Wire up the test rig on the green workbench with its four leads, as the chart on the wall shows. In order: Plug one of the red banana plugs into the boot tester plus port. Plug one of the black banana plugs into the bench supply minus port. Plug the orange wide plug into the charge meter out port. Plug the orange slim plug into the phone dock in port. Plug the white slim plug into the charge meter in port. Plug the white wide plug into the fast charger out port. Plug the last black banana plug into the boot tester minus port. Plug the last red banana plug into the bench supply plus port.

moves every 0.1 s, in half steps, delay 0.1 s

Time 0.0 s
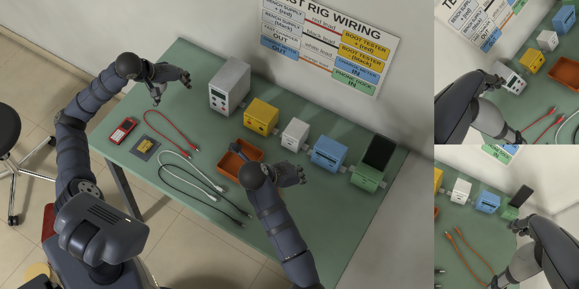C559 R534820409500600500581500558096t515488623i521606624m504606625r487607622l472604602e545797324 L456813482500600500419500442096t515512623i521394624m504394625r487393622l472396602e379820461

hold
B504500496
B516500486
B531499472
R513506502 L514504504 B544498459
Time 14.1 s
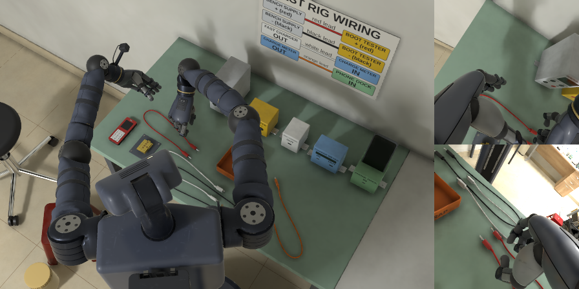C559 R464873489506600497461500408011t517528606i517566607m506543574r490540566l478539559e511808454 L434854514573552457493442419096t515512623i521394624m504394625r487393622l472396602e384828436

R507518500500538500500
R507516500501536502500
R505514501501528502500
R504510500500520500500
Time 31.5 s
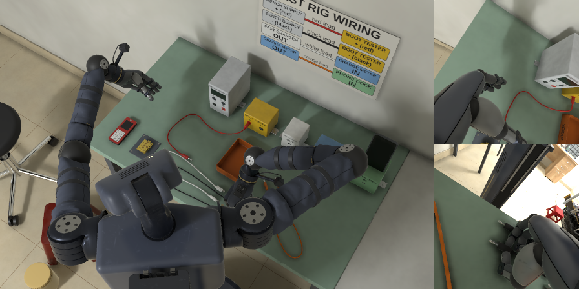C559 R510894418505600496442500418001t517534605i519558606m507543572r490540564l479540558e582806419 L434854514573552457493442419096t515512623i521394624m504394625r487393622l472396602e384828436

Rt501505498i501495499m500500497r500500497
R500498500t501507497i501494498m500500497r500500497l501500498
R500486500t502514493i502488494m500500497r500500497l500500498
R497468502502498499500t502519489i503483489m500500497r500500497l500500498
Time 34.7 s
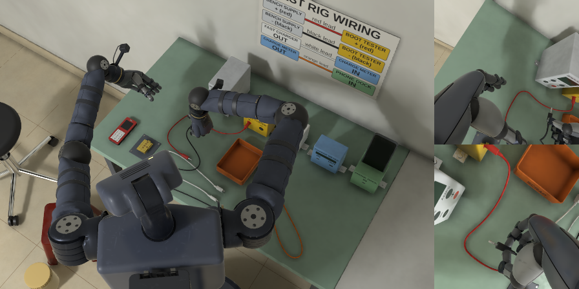C559 R467873495445571544556570455000t517536605i519556607m507545562r490543556l478542551e544798449 L434854514573552457493442419096t515512623i521394624m504394625r487393622l472396602e384829436

R501502497
hold
R502502503
R509514516
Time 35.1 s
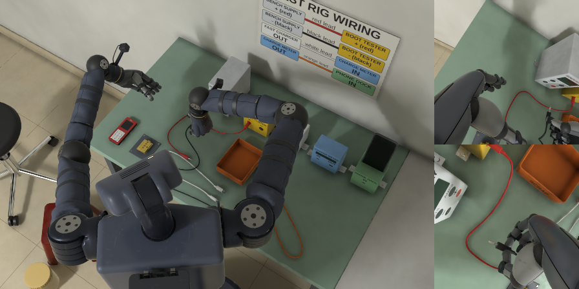C559 R467873496445571544556570456000t517536605i519556607m507545562r490543556l478542551e544798449 L434854514573552457493442419096t515512623i521394624m504394625r487393622l472396602e384828436

R520526530498502501500
R527536542
R531540549499502503500
R531538549497502502500
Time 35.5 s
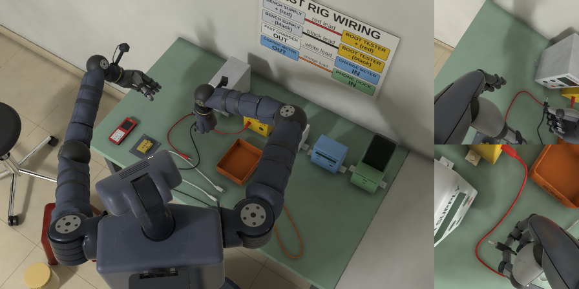C559 R472879503445571544555570455000t517536605i519556607m507545562r490543556l478542551e543801449 L434854514573553457493442419096t515512623i521394624m504394625r487393622l472396602e384828436

R530530545498502501500
R523518535
R519506526
R511500515
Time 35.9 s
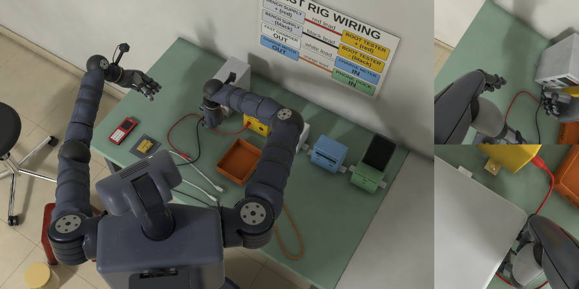C559 R477884512445571543554570453000t517536605i519556607m507545562r490543556l478542551e542807449 L434854514573553457493442419096t515512623i521394624m504394625r487393622l472396602e384828436

hold
Rt503518490i504481485
hold
R500498500
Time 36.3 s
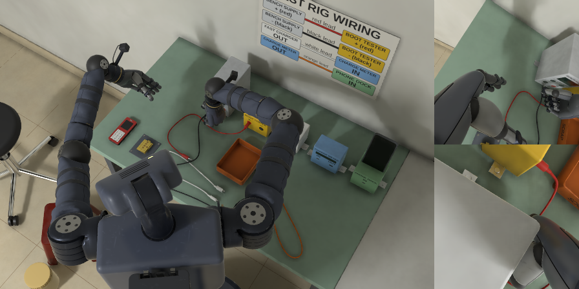C559 R478884513445571544554570453000t517536605i519556607m507545562r490543556l478542551e542807449 L434854514573552457493442419096t515512623i521394624m504394625r487393622l472396602e384828436

hold
R500498500
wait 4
R501500502
R502500503498502501500
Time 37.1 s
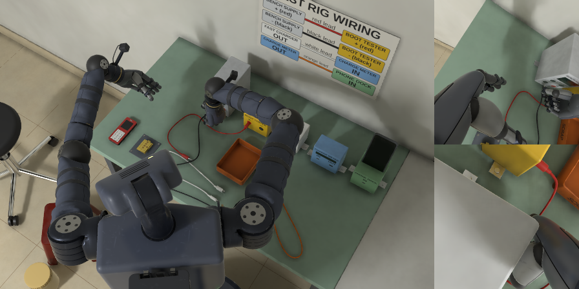C559 R478884513445571544554570454000t517536605i519556607m507545562r490543556l478542551e542807449 L434854514573552457493442419096t515512623i521394624m504394625r487393622l472396602e384828436

R502500503
R502500503
R503500505
R504500507
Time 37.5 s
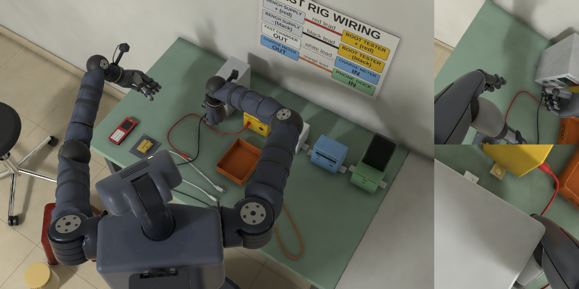C559 R479884514445571544553570452000t517536605i519556607m507545562r490543556l478542551e541807450 L434854514573552457493442419096t515512623i521394624m504394625r487393622l472396602e384828436

R504498507
hold
hold
hold
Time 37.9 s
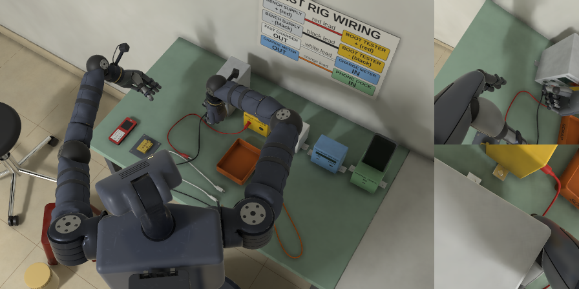C559 R479884515445571544553570452000t517536605i519556607m507545562r490543556l478542551e541807450 L434854514573552457493442419096t515512623i521394624m504394625r487393622l472396602e384828436

R501500502
R502500503
R505500504
R507500508
R508500509t504518491
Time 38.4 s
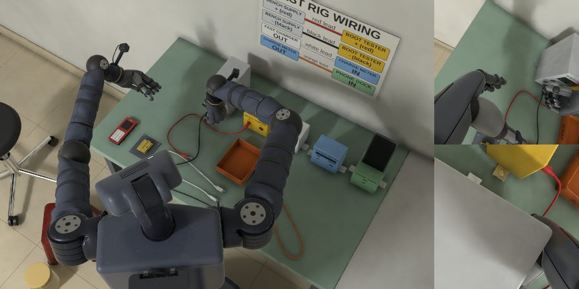C559 R479884515445571544553570453000t517536605i519556607m507545562r490543556l478542551e541807450 L434854514573552457493442419096t515512623i521394624m504394625r487393622l472396602e384828436

R507500512
R507500512
R507498512
R510498513
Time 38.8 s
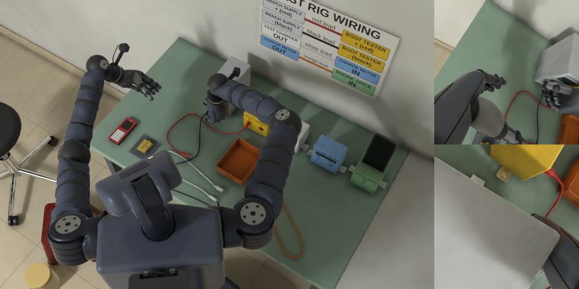C559 R480884516445571543553570452000t517537605i519556607m507545562r490543556l478542551e540808450 L434854514573552457493442419096t515512623i521394624m504394625r487393622l472396602e384828436

R511498515
R513498518
R514498520
R514498520
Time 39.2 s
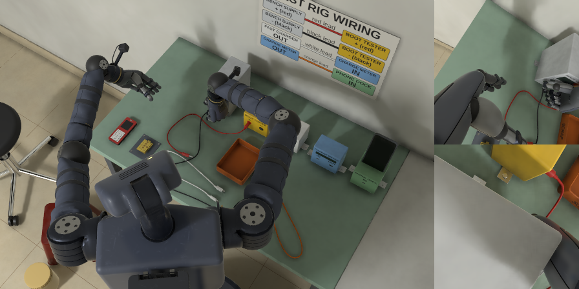C559 R480884517445571543553570452000t516537605i519556607m507545562r490543556l478542551e540808450 L434854514573553457493442419096t515512623i521394624m504394625r487393622l472396602e384828436

hold
hold
hold
R508498509
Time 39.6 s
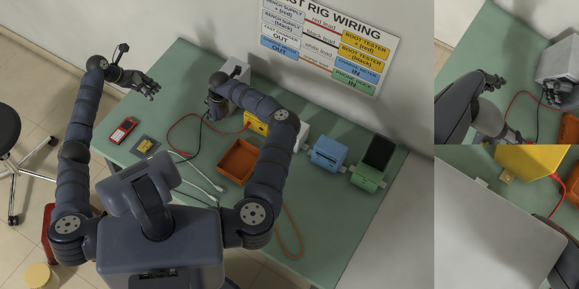C559 R481884518445571543553570452000t516537605i519556608m507545562r490543556l478542551e540808450 L434854514573553457493442419096t515512623i521394624m504394625r487393622l472396602e384828436

R506498506
R503498501
R502500499t505513494i503484489
R502500499t501505498i501494497
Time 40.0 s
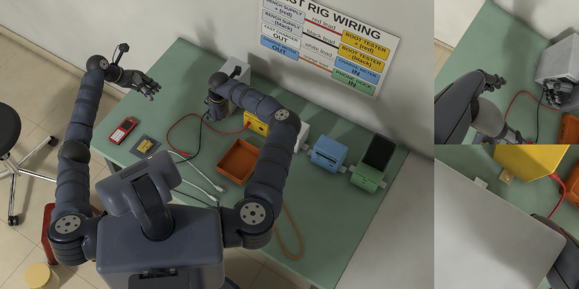C559 R481884518445571544553570452000t516537605i519556608m507545562r490543556l478542551e540808450 L434854514573552457493442419096t515512623i521394624m504394625r487393622l472396602e384828436

Rt499500500i500501500
R500500500t499498500i500502500
R498500501t500497499i500503499
Rt500496499i500503499
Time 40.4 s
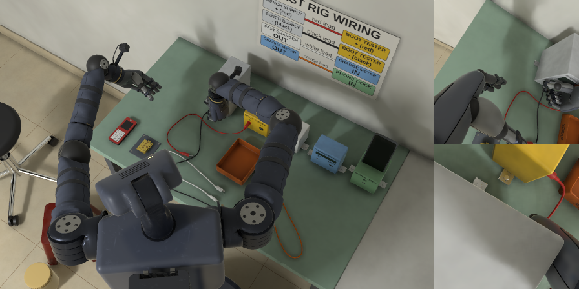C559 R481884518445571544553570453002t516535606i519558608m507545562r490543556l478542551e540808450 L434854514573552457493442419096t515512623i521394624m504394625r487393622l472396602e384828436

Rt501493502i499507500m500499505r500499504l500499502
Rt501496501m500498507l501498505 L499500498
Ri499503500m500499508r500498507l500499504
Rm500500506
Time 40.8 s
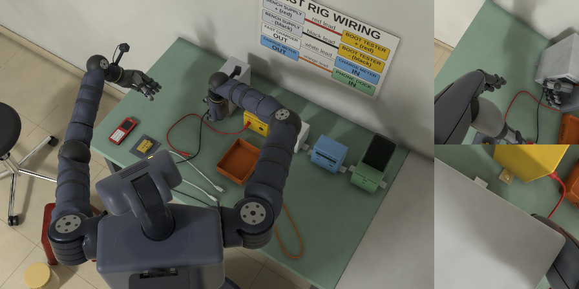C559 R481884518445571544553570453011t516529607i518565608m507544567r490542559l478540553e540808450 L434854514573552457493442419096t515512623i521394624m504394625r487393622l472396602e384828436

R502500499t501500500m500500505r500500503l500500502
Rr500500502
Rr500500502
Rr500500502l500500502
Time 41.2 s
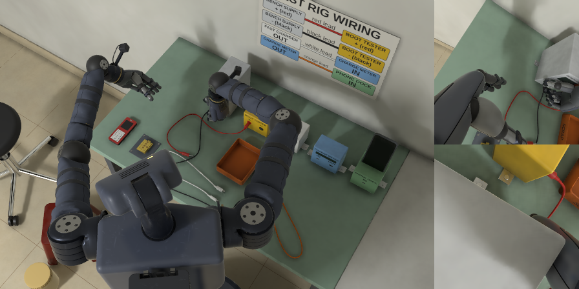C559 R481884518445571544553570452011t517529606i518565607m507543574r490541564l478540557e540808450 L434854514573552457493442419096t515512623i521394624m504394625r487393622l472396602e384828436

Rr500500502
hold
R502498499
R509486492
R517472486499500498500l501499501
R511456480497498490500
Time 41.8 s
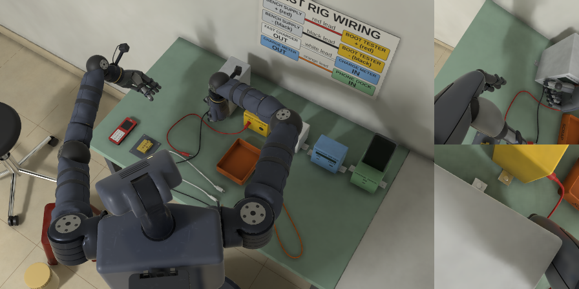C559 R482883517445571544553570452011t517529607i518565607m507543574r490541566l478540559e542807449 L434854514573552457493442419096t515512623i521394624m504394625r487393622l472396602e384828436

R502446476491498480500
R490442475487498473500 L500500500
R484442477486498471500
R484444479486498469500
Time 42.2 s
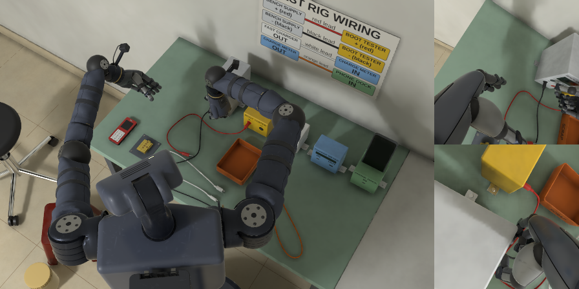C559 R483873512454580539562561449011t517529607i518565607m507543574r490540566l479539560e541799450 L435854514573552457493442419096t515512623i521394624m504394625r487393622l472396602e384828436

R486446480487498470500
R490456483489498476500
R493470488493498483500
R496486493495500491500
